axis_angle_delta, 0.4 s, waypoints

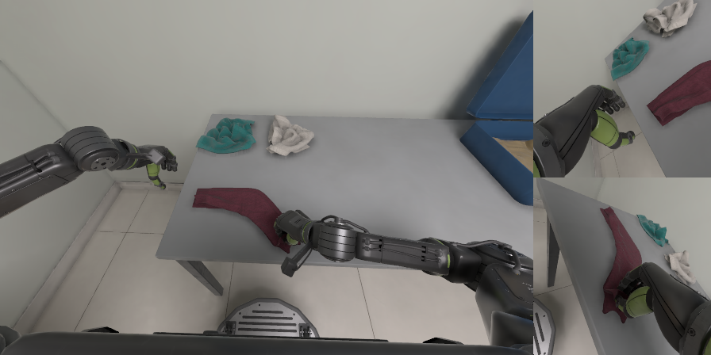R 334 -46 775, 5 5 -100, 80 60 7, 5, tips 16 40 121, 21 58 123, 4 63 124, -13 61 122, -28 63 110. L 459 302 899, 0 0 -100, -100 9 0, 51, tips 15 -14 124, 21 -80 125, 4 -80 125, -13 -80 122, -28 -83 110. Base. Head 1 50. Camera 98 3 1332, 64 2 -77, 3 -100 0

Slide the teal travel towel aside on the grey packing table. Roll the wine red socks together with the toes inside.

right position: 0.2 0.2 -0.3; rotation: -0.34 0.94 -0.09 0.3; gripper: 0.0; thumb: 0.0 0.5 -0.1; index: 0.0 -0.4 0.0; middle: 0.0 -0.3 0.0; ring: 0.0 -0.4 0.0; little: 0.0 -0.4 0.0
left position: 0.0 0.0 0.0; gripper: 5.2; thumb: 0.0 0.0 0.0; index: 0.0 0.1 0.0; middle: 0.0 0.0 0.0; ring: 0.0 0.0 0.0; little: 0.0 0.0 0.0
base: 0.0 0.0 0.0
